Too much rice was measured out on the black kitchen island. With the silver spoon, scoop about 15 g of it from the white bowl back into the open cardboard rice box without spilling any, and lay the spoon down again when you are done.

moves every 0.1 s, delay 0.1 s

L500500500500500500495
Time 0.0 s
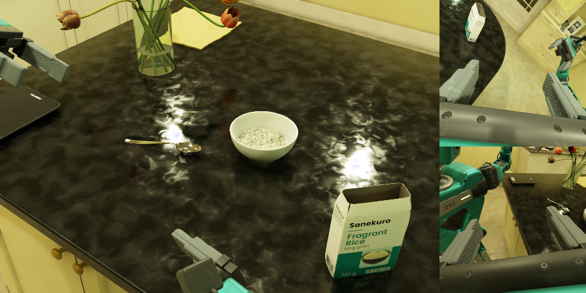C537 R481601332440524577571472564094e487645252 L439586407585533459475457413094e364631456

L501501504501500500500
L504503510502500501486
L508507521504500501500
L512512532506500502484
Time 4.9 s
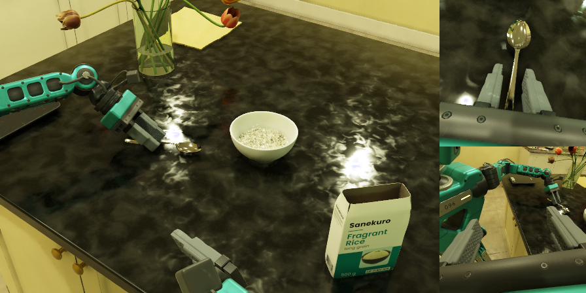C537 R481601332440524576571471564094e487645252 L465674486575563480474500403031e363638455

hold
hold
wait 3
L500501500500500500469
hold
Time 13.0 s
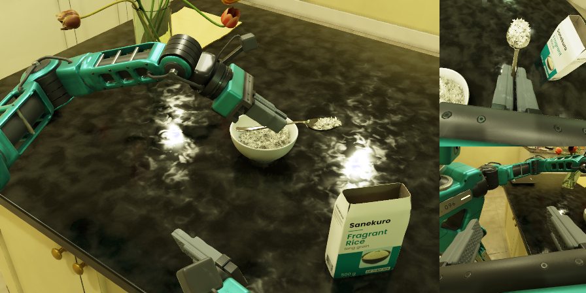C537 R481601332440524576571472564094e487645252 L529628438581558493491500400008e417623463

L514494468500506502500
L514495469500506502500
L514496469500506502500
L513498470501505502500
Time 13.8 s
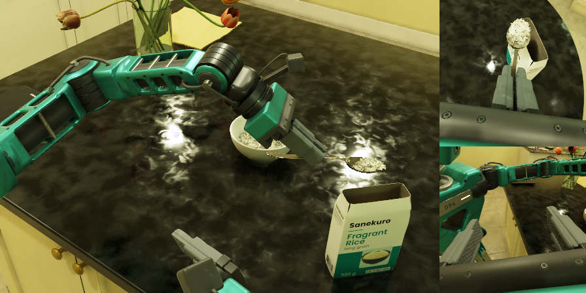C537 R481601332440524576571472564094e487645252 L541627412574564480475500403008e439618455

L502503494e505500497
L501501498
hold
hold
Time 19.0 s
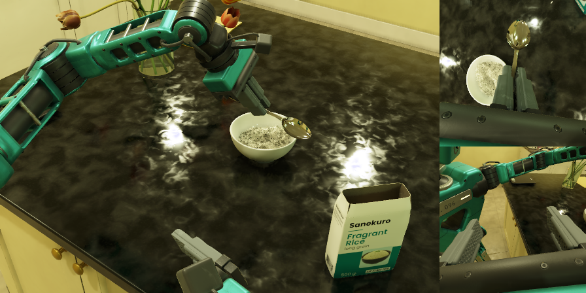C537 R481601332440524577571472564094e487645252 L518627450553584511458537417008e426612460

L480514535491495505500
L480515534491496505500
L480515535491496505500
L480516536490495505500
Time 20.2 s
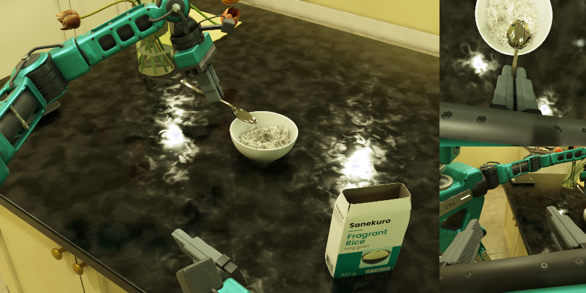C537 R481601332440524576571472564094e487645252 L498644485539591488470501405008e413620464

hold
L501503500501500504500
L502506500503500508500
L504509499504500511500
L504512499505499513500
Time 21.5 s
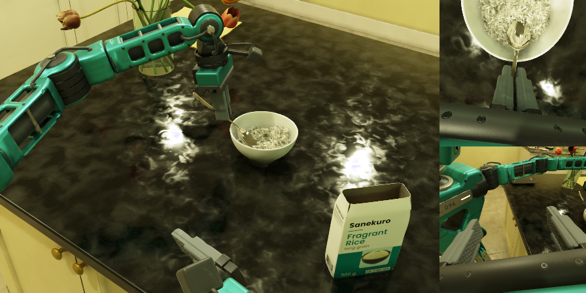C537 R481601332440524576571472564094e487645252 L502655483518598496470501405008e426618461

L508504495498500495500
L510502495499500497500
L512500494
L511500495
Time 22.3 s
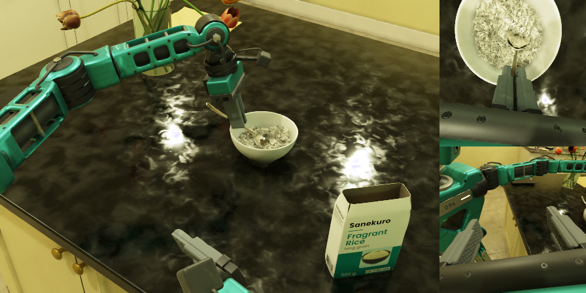C537 R481601332440524576571472564094e487645252 L511657480527596492471501404008e428620460

L501499500496500488500
L499498500496500488500
L498498500495501487500
L498498500495501486500
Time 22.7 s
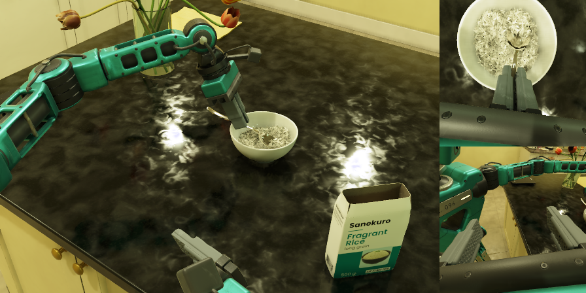C537 R481601332440524576571472564094e487645252 L512657479541590488471501404008e420623463

L497498501495500485500
L496497501494500484500
L495496502494500484500
L495495502495500485500
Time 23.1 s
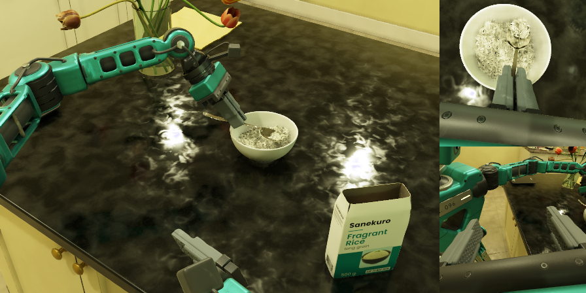C537 R481601332440524576571472564094e487645252 L511656480560578482470501404008e408626465

L495493501495500485500
L494492501495500484500
L495490500495500486500
L498489496496500489500
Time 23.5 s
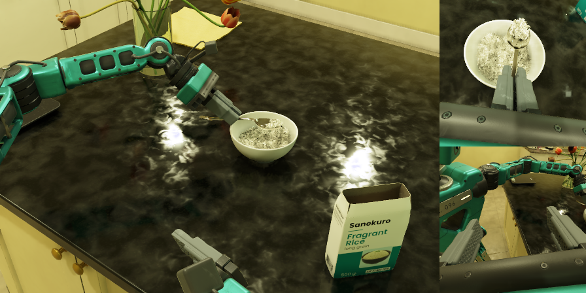C537 R481601332440524576571472564094e487645252 L509653480578558476471500404008e398627465

L504485487498500494500
L509481480
L513479474500500501500
L515479470501500502500
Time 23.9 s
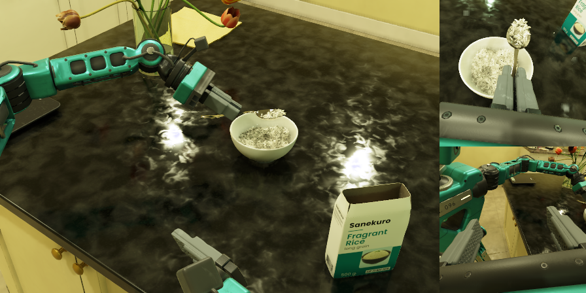C537 R481601332440524576571472564094e487645252 L510646475584548475471500404008e395627465

L515480468501500502500
L515481468500500502500
L515482468500500502500
L515484468501500502500
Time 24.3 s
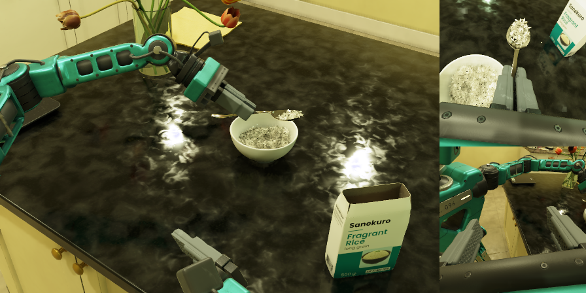C537 R481601332440524576571472564094e487645252 L516639464582551475471500404008e400626465

L516484467501500502500
L517485466501500503500e524490496
L518486463501499503500e526490496
L518487461501499502500e529491494
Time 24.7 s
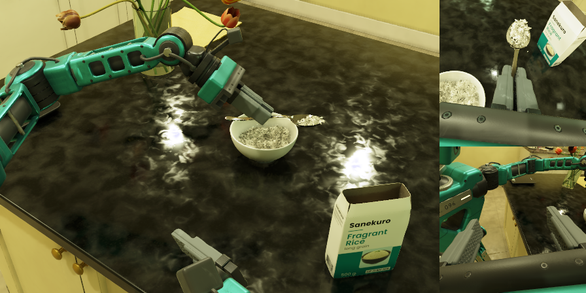C537 R481601332440524576571472564094e487645252 L523632449580554476471500404008e410624465

L518491461501500502500
L518491461501500502500
L519494460500500503500
L519496461500500503500
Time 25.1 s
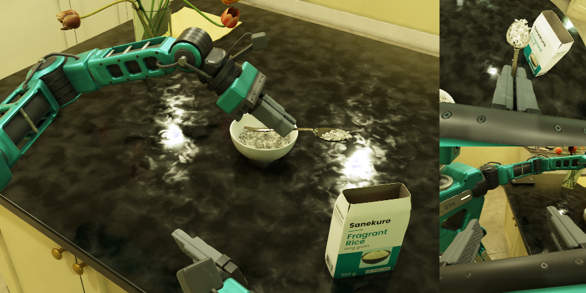C537 R481601332440524576571472564094e487645252 L531627433578558477472500404008e423620462

L518500463501500502500
L516503465501499502500
L512504473
L508504482501500501500
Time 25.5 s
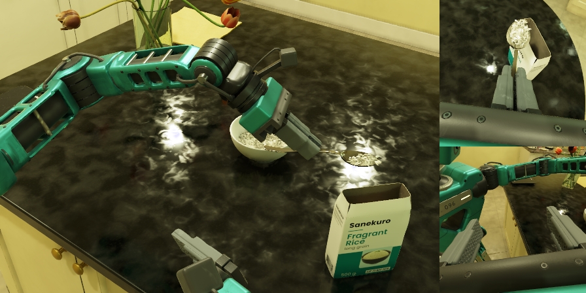C537 R481601332440524576571472564094e487645252 L540626414575562479473500404008e436617456

L504503492
hold
hold
L499500500
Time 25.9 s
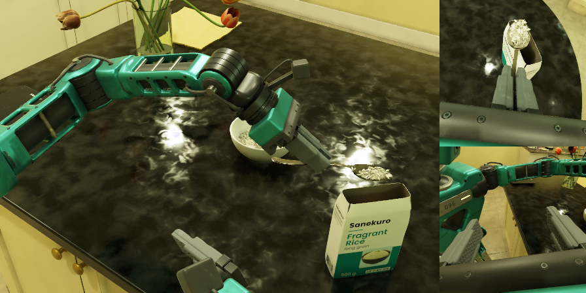C537 R481601332440524576571472564094e487645252 L542627409575563479473501404008e440616453

hold
L500500500
L501500500503500500500
L501500499507501500500e502491497
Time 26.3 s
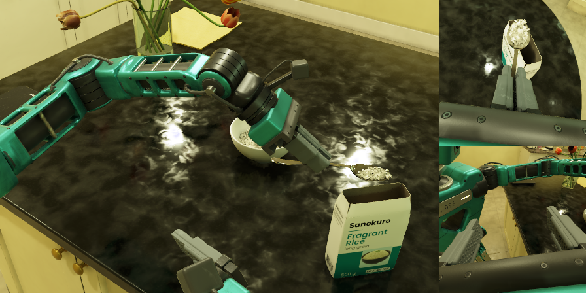C537 R481601332440524576571472564094e487645252 L542627409575563479473501404008e440616454

L501499498512501501500
L500499498515501501500
L501499499517501501500
L501499500518501501500
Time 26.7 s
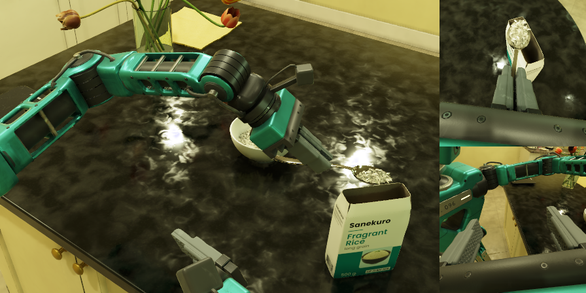C537 R481601332440524576571472564094e487645252 L543627408574567489471516406008e442612451

L500498499518502501500
L500497499517502500500
L501497500517502500500
L501497500518503501500
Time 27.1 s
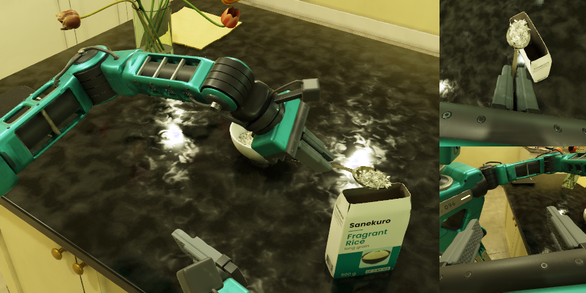C537 R481601332440524576571472564094e487645252 L543626408573568505469540414008e446608447

L501496498518504501500
L501496498517504501500
L502495498517504501500
L502496498517504501500
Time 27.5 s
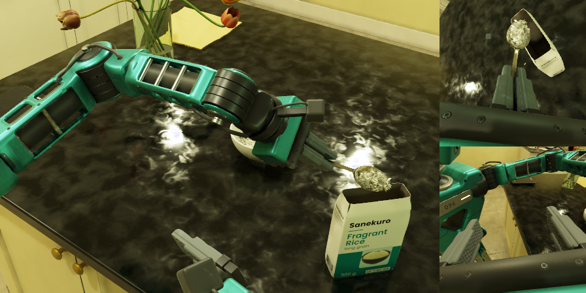C537 R481601332440524576571472564094e487645252 L543625408572566520464561429008e449604443

L502496498517505500500
L501496498517505500500
L501496498517505501500
L502495498517506501500
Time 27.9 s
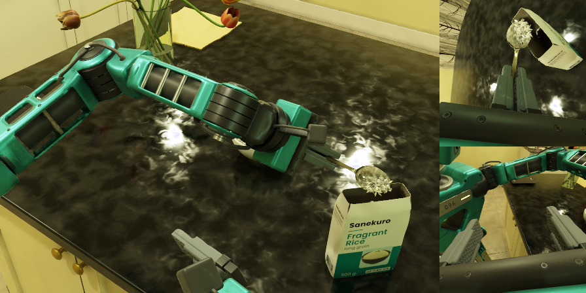C537 R481601332440524576571472564094e487645252 L544623407573561530459575448008e451601440

L502495498515506501500
L502497497513505501500
L501498498510504501500
L500499499506502500500
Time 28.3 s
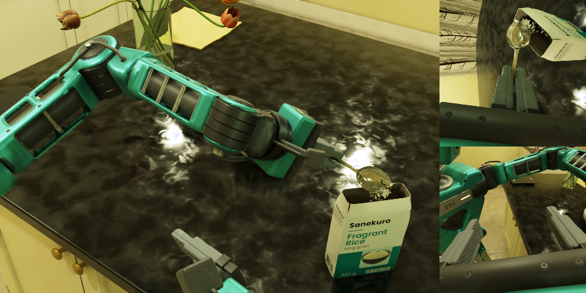C537 R481601332440524576571472564094e487645252 L545621406575554538454584473008e452599437

L500499500
L500500500500500500500
L500499500498500500500
L499498501495498500500
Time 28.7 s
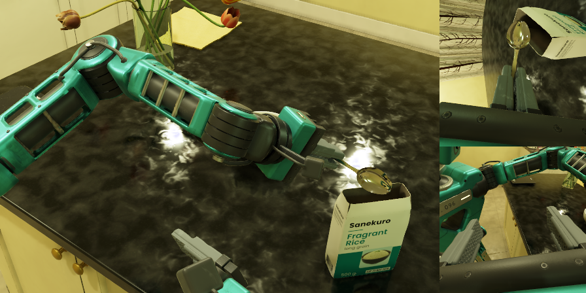C537 R481601332440524576571472564094e487645252 L545621406576552540453586478008e453599437

L499496502490496499500
L499495502487495499500
L498495503485494499500e495498504
L496494505485494499500
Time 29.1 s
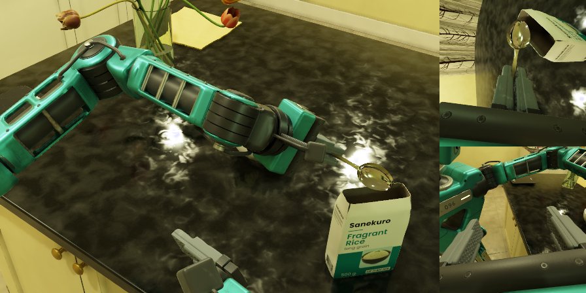C537 R481601332440524576571472564094e487645252 L545620406575555537455583468008e452599438

L493495511487494501500
L489499517488494502500
L484502526489494503500
L479504533490494504500
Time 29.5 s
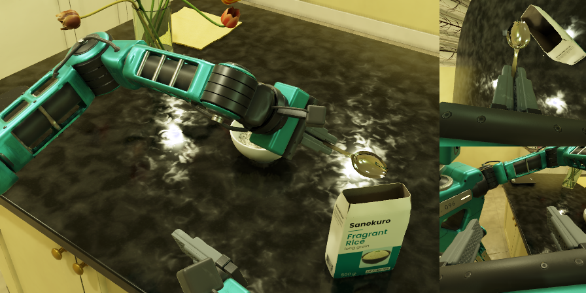C537 R481601332440524576571472564094e487645252 L542618411571564531459573445008e448599441

L477506537489493505500
L476508539488491506500
L476509539488491505500
L477510537489492504500
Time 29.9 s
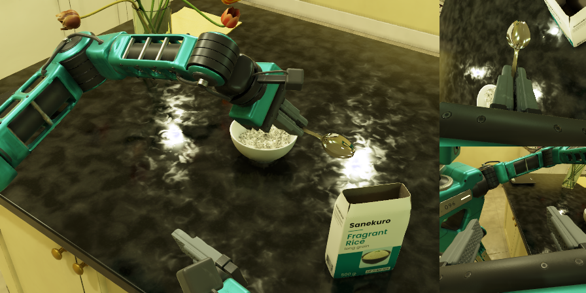C537 R481601332440524576571472564094e487645252 L533620424564572527461561431008e439603451

L478511536489493504500
L479511534489493504500
L479512534490492504500
L479513534490492504500
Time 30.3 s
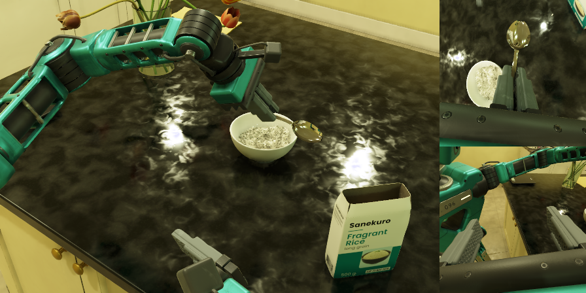C537 R481601332440524576571472564094e487645252 L522625442556581520467543416008e428609458

L479513534489493504500
L480514534489493504500
L480515534490492504500e479508507
L479516533490492503500e480507506
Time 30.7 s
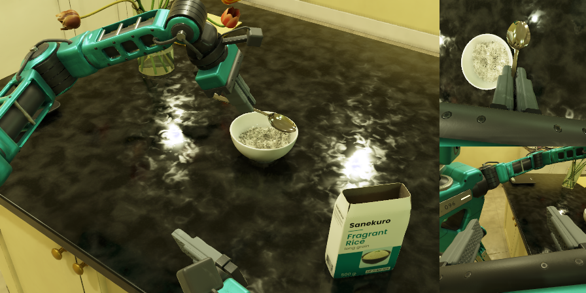C537 R481601332440524576571472564094e487645252 L512631457549586512475527407008e419614462

L479516533490492503500
L480517534490492503500
L482516531491492503500
L483515528492493502500
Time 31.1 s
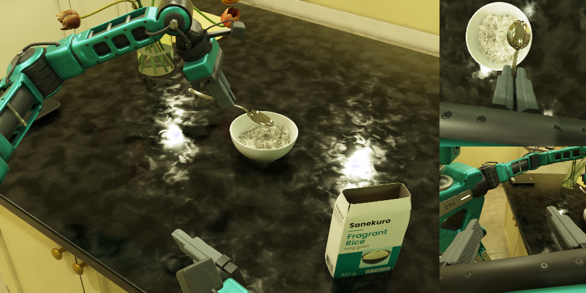C537 R481601332440524576571472564094e487645252 L503638472544590504486511402008e411618464

L487511520494495501500
L492507513496497501500
L497503506
hold
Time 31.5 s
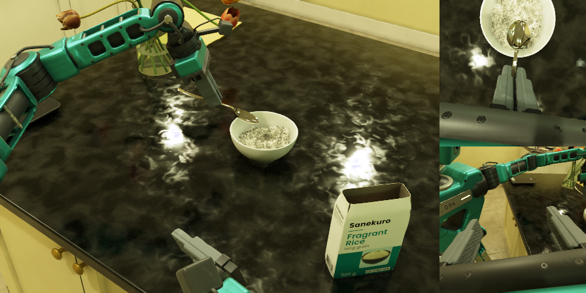C537 R481601332440524576571472564094e487645252 L498643481542591498493501400008e408620465

hold
hold
L501503500500500504500
L502507500501500508500
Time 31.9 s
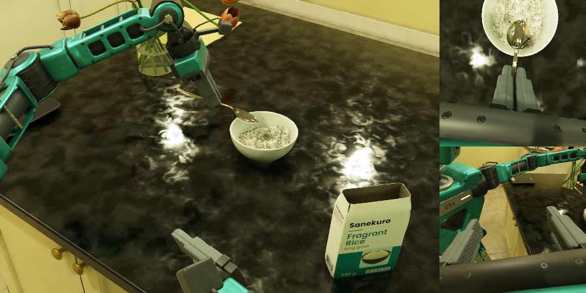C537 R481601332440524576571472564094e487645252 L497644482541591498494501400008e408620465

L504511499501500512500
L504513499501499514500
L504513499501499512500
L504513500501500509500
